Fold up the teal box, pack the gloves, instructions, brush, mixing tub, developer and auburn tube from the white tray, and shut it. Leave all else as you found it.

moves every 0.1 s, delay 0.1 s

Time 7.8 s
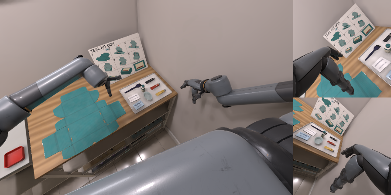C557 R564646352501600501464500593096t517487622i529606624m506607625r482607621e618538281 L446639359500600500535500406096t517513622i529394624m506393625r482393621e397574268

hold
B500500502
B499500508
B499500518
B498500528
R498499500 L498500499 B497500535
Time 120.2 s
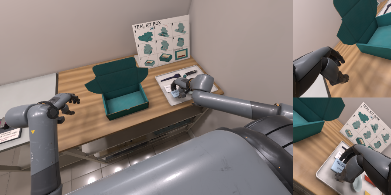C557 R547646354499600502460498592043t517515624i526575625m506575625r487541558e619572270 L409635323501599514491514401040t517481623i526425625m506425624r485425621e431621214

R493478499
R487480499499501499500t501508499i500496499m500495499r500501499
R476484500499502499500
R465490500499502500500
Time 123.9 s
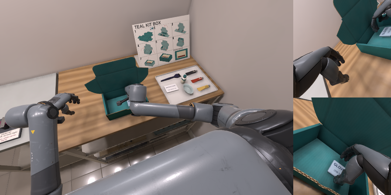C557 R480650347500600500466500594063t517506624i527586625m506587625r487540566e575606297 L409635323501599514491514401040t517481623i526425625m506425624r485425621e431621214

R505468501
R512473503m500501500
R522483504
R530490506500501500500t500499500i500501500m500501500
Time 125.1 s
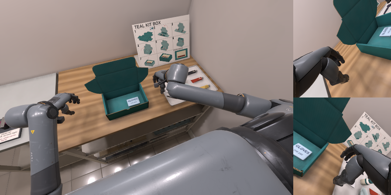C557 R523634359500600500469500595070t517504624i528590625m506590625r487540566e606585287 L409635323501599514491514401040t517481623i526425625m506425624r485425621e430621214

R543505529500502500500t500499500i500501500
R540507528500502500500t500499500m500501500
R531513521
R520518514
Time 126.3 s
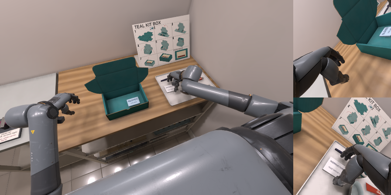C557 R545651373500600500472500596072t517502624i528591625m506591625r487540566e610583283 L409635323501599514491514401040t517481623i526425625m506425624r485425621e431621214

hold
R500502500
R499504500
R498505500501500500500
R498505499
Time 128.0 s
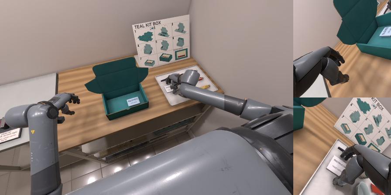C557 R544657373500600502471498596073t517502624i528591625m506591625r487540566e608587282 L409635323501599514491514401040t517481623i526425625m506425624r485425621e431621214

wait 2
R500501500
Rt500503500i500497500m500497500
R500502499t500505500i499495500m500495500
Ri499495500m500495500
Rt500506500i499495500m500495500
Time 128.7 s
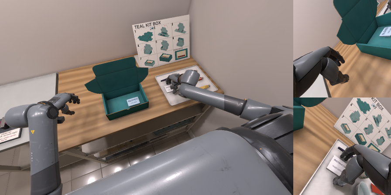C557 R544657373500600502471498596068t516503623i527587625m506588625r487540566e608587283 L409635323501599514491514401040t517481623i526425625m506425624r485425621e431621214

Rt501506500i500495500m500495500
Ri500495500m500495500
Rt501506500i500495500m500495500
Rt500506500i500495500m500495500
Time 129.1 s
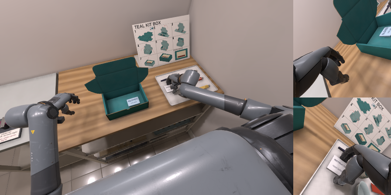C557 R544657373500600502471498596059t516506623i527581625m506582625r487540566e608587283 L409635323501599514491514401040t517481623i526425625m506425624r485425621e431621214

Rt500506500i500495500m500495500
Rt500507500i500495500m500495500
Ri500495500m500495500
Rt501504501i500499500m500499500
Rt501508500i500499499m500498499r500500498
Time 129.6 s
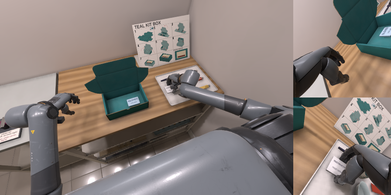C557 R544657373500600502471498596052t516508623i526576625m506576625r487540566e608587283 L409635323501599514491514401040t517481623i526425625m506425624r485425621e431621214

Ri500499500r500500497
R500501501t501509500i500497500
R500498501r500500497
R500494501m500497500r500500497
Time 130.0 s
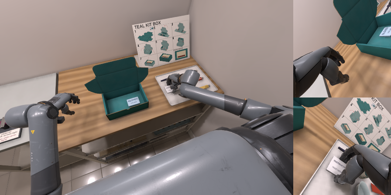C557 R544657373500600502471498596051t516509623i526576625m506577624r487540564e608587283 L409635323501599514491514401040t517481623i526425625m506425624r485425621e430621214

R500488500
R500483499m500496499r500501497
R501479500
R501479500
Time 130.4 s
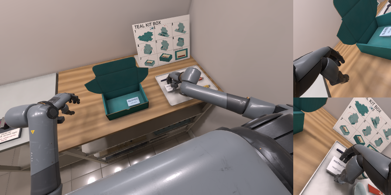C557 R544652373500600502471498596050t517510624i526577625m506577625r487541561e609585282 L409635323501599514491514401040t517481623i526425625m506425624r485425621e430621214

R500487500
R499495500
hold
hold
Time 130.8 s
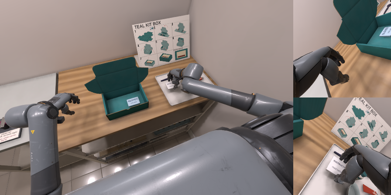C557 R544646373500600502471498596050t517510624i526576625m506577625r487541559e611581283 L409635323501599514491514401040t517481623i526425625m506425624r485425621e430621214

R499490500500499500500
R498481499
R495478496
R490480493499499500500
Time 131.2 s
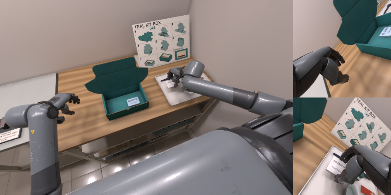C557 R543642373499600502470498595050t517510624i526576625m506577624r487541559e612579283 L409635323501599514491514401040t517481623i526425625m506425624r485425621e430621214

R481485487499498500500t499507500
R473489481499498500500
R464493474499498500500
R458496470499498500500e489516507
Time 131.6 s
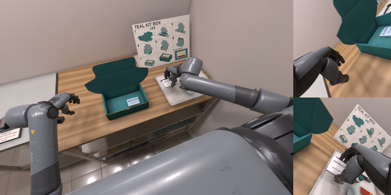C557 R535635367500600501468499595050t516510624i526576625m506577624r487541559e612578285 L409635323501599514491514401040t517481623i526425625m506425624r485425621e430621214

R455498472500498499500e484520511
R453499475500498500500
R451499478
R450500481499499500500
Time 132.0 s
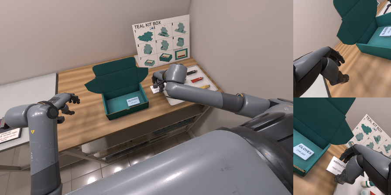C557 R516634355500600501466499594050t515510624i526576625m506577624r487541559e605587289 L409635323501599514491514401040t517481623i526425625m506425624r485425621e430621214

R449501484
R448501486
R448500487t502507500m500497500e456518519
R449500487e455514517
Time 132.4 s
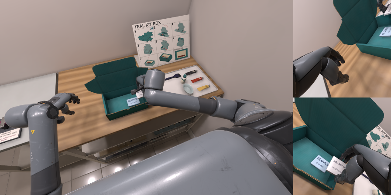C557 R494634348500600500465500594050t515510624i526576625m506577624r487541559e588599296 L409635323501599514491514401040t517481623i526425625m506425624r485425621e430621214

R449501487e454512514
R451502487
R458506488
R468513491500499500500
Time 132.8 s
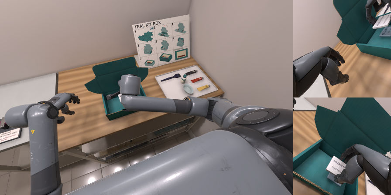C557 R471635343500600500465500594050t517510624i526576625m506577625r487541559e567604303 L409635323501599514491514401040t517481623i526425625m506425624r485425621e431621214

R479521494
R489527497
R496530499
R499530500e501503495
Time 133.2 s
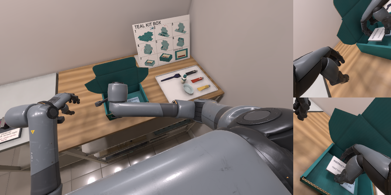C557 R461644340500600500465501594050t517510624i526576625m506577625r487541559e558607302 L409635323501599514491514401040t517481623i526425625m506425624r485425621e431621214

R500525500t499507499e502502497
R501519500t500505500i500498500m500498500e502502497
R501510500t500502500i500499500m500499500
Rt501499500i500501500m500501500
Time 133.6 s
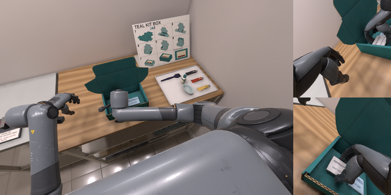C557 R461655340500600500465500594050t516510624i526576625m506577625r487541559e558608301 L409635323501599514491514401040t517481623i526425625m506425624r485425621e431621214

R500501500t501499500i500501500
Rt500498500i500502500m500502500
Rt500498500i500503500m500503500
Rt500495500i501508500m500508500r500500502
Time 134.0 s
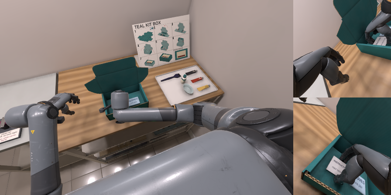C557 R461656341500600500465500594054t517508624i526578625m506578625r487541559e558609300 L409635323501599514491514401040t517481623i526425625m506425624r485425621e431621214

Ri501509500m500509500r500499504
Rt500498500r500499505
Rt500501500m500503499r500499505
hold
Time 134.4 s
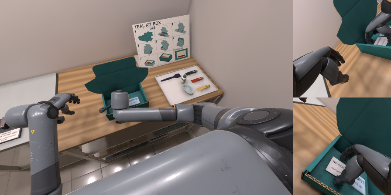C557 R461656340500600500465500594067t517504624i527587625m506587625r487540563e558609300 L409635323501599514491514401040t517481623i526425625m506425624r485425621e431621214

Rr500500502
Rr500500501
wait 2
R501491500
R502481500
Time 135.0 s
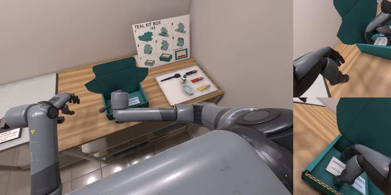C557 R461656340500600500465500594066t517505624i527588625m506588624r487540566e558609300 L409635323501599514491514401040t517481623i526425625m506425624r485425621e431621214

R503471501
R504466502t500501500m500499500
R509468502t500504500m500498500
R516473504t500502500i500499500e513493506
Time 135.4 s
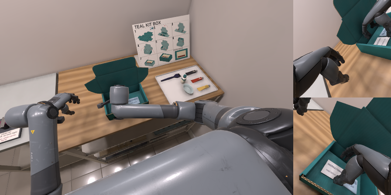C557 R462644341500600500465500594066t517505624i527588625m506588624r487540566e559607302 L409635323501599514491514401040t517481623i526425625m506425624r485425621e431621214

R524482506t500502500e521492504
R531489508t500504500i500498500m500497500r500500498
R539495510t500502500i500497500m500498500r500500501
R545498512t500503500i500499500r500501500
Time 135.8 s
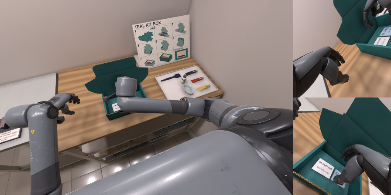C557 R472636343500600500465500594061t517508624i527587625m506586624r487540566e568604303 L409635323501599514491514401040t517481623i526425625m506425624r485425621e431621214

R549499512t500501500m500498500r500500501
R550498512t500504500i500496500m500495500e545481487
R550499513500499500500
R551499514t500504500m500495500
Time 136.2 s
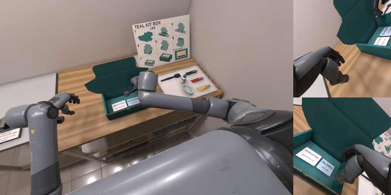C557 R493635348500600500464500593056t517511624i527585625m506583624r487540566e587599297 L409635323501599514491514401040t517481623i526425625m506425624r485425621e430621214

R550499518t500504500i500495500
R547499523i500498500m500499500
R542500529t500501500m500498500
R538502535t500504500i499495500m500495500e516476499
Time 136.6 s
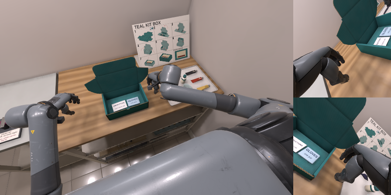C557 R514634356500600500463500593046t517516624i526579625m506578624r487540567e604587290 L409635323501599514491514401040t517481623i526425625m506425624r485425621e430621214

R534502540
R531502543t500504500i499494500m500495500
R529502544501499500500t500504500i500495500
R528502543t500502500i500497500m500499500
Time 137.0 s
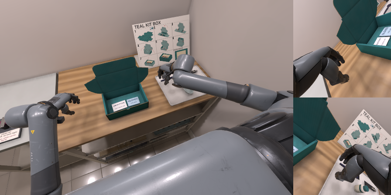C557 R530635372500600500463500593038t517519624i526574625m506573624r487540567e608579291 L409635323501599514491514401040t517481623i526425625m506425624r485425621e430621214

R528503542t500506499i500496499m500497499r500500498
R525507539t500504500i500497500m500497500r500500501
R519513530t500502500i500497500m500499500r500501500
R513518520t500504500i500496500m500498500r500501498
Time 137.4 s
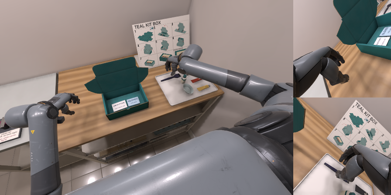C557 R542637391499600500462500592029t517524623i526569625m506570624r487540566e605577297 L409635323501599514491514401040t517481623i526425625m506425624r485425621e430621214

R507523510t499500500i500499500m500500501r500500501
R503526503500499499500t500504499i500498499m500498499r500499500
R500524500t500499500i500502500m500499500r500499502
R499518500501500500500
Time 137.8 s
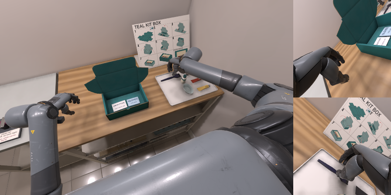C557 R546646396500600499461501592025t517526623i525567625m506569625r487540566e602581299 L409635323501599514491514401040t517481623i526425625m506425624r485425621e430621214

R500510500
R500503500
hold
hold
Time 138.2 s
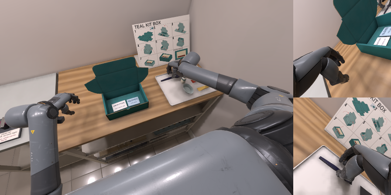C557 R546651396500600500461500592026t517525623i525568625m506568624r487540567e600584299 L409635323501599514491514401040t517481623i526425625m506425624r485425621e430621214

R500501499
R501503500
R501504500500501500500
R501505500501501500500
R501505500
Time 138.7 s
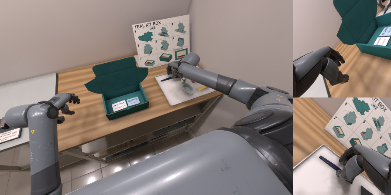C557 R546652396500600500462500592026t517525623i525568625m506568624r487540567e600584298 L409635323501599514491514401040t517481623i526425625m506425624r485425621e430621214

R501505500
R501505500501501501500
R501505500
R501505499
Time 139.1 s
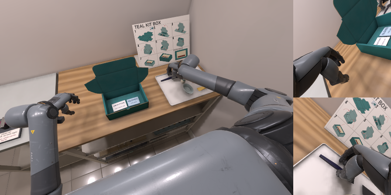C557 R546655397499600502463498593026t517525623i525568625m506568624r487540567e599586298 L409635323501599514491514401040t517481623i526425625m506425624r485425621e431621214

R500504499
R500504500
R500503500
R500500500
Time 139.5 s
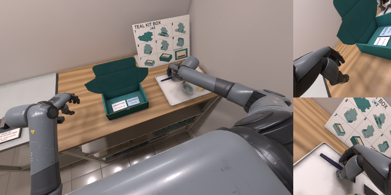C557 R547656397499600502463498593026t517525623i525568625m506568624r487540567e599587298 L409635323501599514491514401040t517481623i526425625m506425624r485425621e430621214

Rt500501500
hold
hold
hold
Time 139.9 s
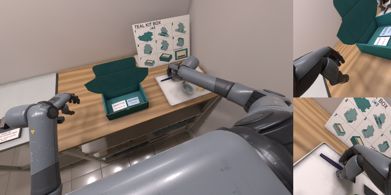C557 R547656396499600502463498593026t517525623i525568625m506568624r487540567e599587297 L409635323501599514491514401040t517481623i526425625m506425624r485425621e430621214

hold
R500501500
Rt500502500i500497500m500498500
R500502500t500505500i500495500m500495500
Ri500495500
Rt500505500i500495500m500495500
